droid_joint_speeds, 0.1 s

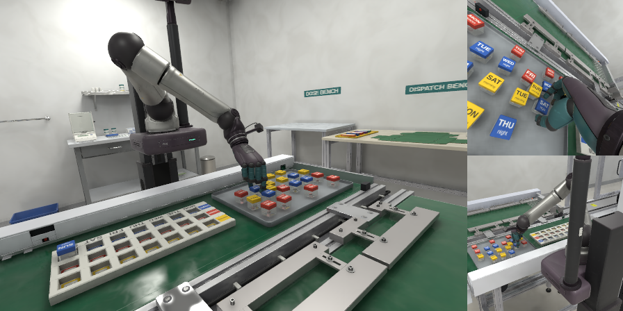R joints 31 64 58 114 -122 53 106, 541 101 38, 0 0 -100, 99 -11 0, 25, tips 15 19 124, 15 75 125, 6 44 74, -10 41 66, -22 39 60. Torso joints 751. Base. Camera 1067 -345 286, -80 56 -21, 59 81 -8

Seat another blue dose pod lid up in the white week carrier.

[0.00, 0.00, 0.00, 0.00, 0.00, 0.00, 0.00, 0.81, -0.001, 0.031, 0.000, 0.000, -0.020, 0.000, 0.000, 0.000, 0.000, 0.000, 0.000, 0.000, 0.000, 0.000, 0.000, 0.000, 0.000, 0.000, 0.00]
